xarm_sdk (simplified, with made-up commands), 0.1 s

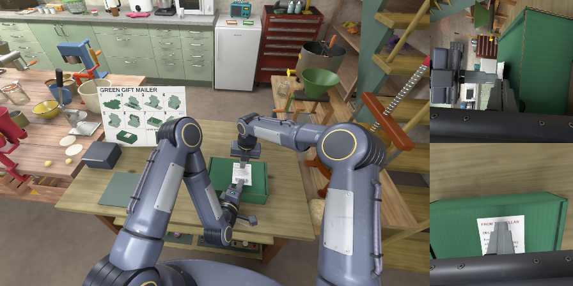R 549 -2 95, 0 0 -100, 7 -100 0, 0. L 458 -5 94, 95 -23 -20, -21 -1 -98, 0. Base. Head 11 47. Camera 52 16 741, 67 14 -73, 20 -98 0
right.set_servo_cartesian([549.0, -2.1, 95.1, -179.8, 0.1, 4.2])
right.set_gripper_position(0)
left.set_servo_cartesian([458.5, -5.4, 94.4, -101.8, -3.4, -103.1])
left.set_gripper_position(1)
base.move(0.0, 0.0, 0.0)
head.move(11.5, 46.5)

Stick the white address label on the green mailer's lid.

right.set_servo_cartesian([548.8, -2.4, 88.5, -179.7, 0.1, 4.2])
right.set_gripper_position(4)
left.set_servo_cartesian([458.2, -5.7, 95.9, -101.8, -3.4, -103.1])
left.set_gripper_position(94)
